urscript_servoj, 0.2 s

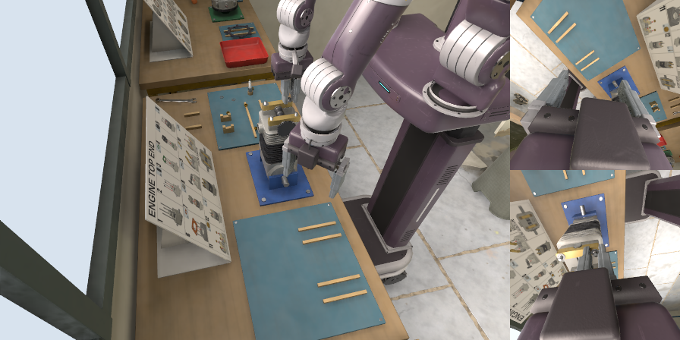R joints -28 19 25 111 0 25 117, 356 -33 266, 0 0 -100, -100 -1 0, 15. L joints 13 15 29 105 0 31 31, 398 268 282, 0 0 -100, 70 -72 0, 94. Torso joints 822. Base. Camera 587 657 787, -12 -65 -75, -98 21 -2
servoj([-0.4838, 0.3275, 0.4311, 1.9392, 0.0015, 0.4432, 2.0461]) # right
rq_move(214) # right
servoj([0.2310, 0.2601, 0.5103, 1.8318, 0.0018, 0.5348, 0.5367]) # left
rq_move(0) # left
set_torso([0.822])
set_base([0.000, 0.000, 0.0000])

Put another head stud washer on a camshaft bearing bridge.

servoj([-0.4852, 0.3280, 0.4300, 1.9381, 0.0014, 0.4459, 2.0475]) # right
rq_move(195) # right
